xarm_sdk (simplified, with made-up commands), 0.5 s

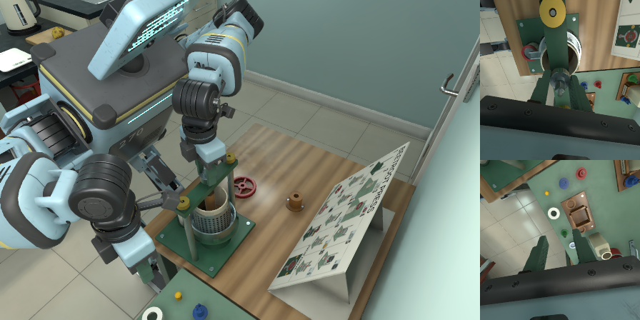R 503 -346 1037, 1 0 -100, 98 -22 1, 42. L 452 -97 1024, 0 0 -100, 95 -31 0, 31. Base. Camera 830 -473 1578, -43 58 -69, 82 58 -3
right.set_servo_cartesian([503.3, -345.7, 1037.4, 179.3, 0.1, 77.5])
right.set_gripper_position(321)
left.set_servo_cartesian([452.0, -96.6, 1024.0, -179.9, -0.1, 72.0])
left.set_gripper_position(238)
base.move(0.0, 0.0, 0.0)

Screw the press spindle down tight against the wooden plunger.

right.set_servo_cartesian([503.3, -345.2, 1038.0, 179.2, 0.1, 77.5])
left.set_servo_cartesian([452.3, -96.2, 1022.4, -179.9, 0.1, 8.5])
left.set_gripper_position(3)
base.move(-0.2, 0.2, 0.0)
